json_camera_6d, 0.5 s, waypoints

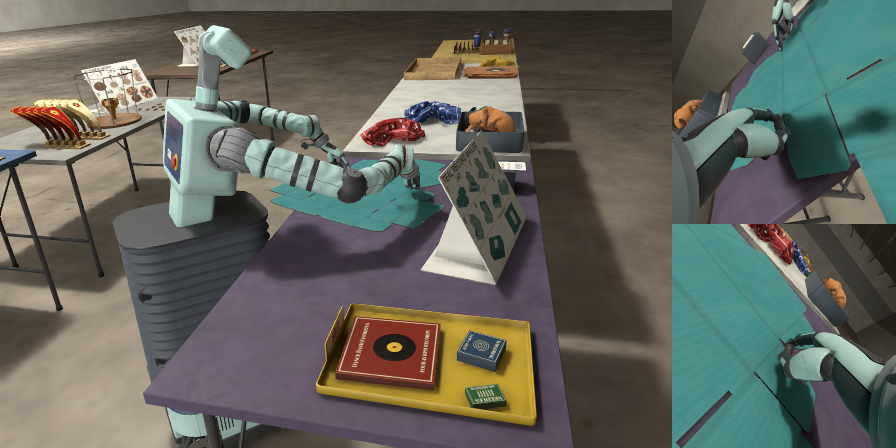R 259 -99 1798, 11 86 50, 50 -48 72, 0, tips 27 66 80, 23 93 102, 4 34 54. L 3 -198 2033, 8 90 42, -97 -3 24, 0, tips 27 -66 79, 24 -92 102, 5 -34 53. Base. Camera 698, -6 -90 -43
{"right": {"position": [0.259, -0.099, 1.798], "rotation": [-0.856, -0.171, 0.488, 0.504, -0.483, 0.716], "gripper": 0.000, "thumb": [0.027, 0.066, 0.080], "index": [0.023, 0.093, 0.102], "middle": [0.004, 0.034, 0.054]}, "left": {"position": [0.003, -0.198, 2.033], "rotation": [-0.229, 0.430, -0.874, -0.970, -0.030, 0.239], "gripper": 0.000, "thumb": [0.027, -0.066, 0.079], "index": [0.024, -0.092, 0.102], "middle": [0.005, -0.034, 0.053]}, "base": [0.000, 0.000, 0.000]}

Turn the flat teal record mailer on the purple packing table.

{"right": {"position": [0.262, -0.087, 1.774], "rotation": [-0.873, -0.160, 0.462, 0.477, -0.479, 0.737], "gripper": 0.000, "thumb": [0.028, 0.066, 0.080], "index": [0.024, 0.089, 0.103], "middle": [0.004, 0.034, 0.054]}, "left": {"position": [0.063, -0.209, 2.058], "rotation": [-0.192, 0.436, -0.880, -0.970, 0.052, 0.237], "gripper": 0.000, "thumb": [0.027, -0.066, 0.079], "index": [0.023, -0.092, 0.102], "middle": [0.005, -0.034, 0.053]}, "base": [0.000, 0.000, 0.000]}
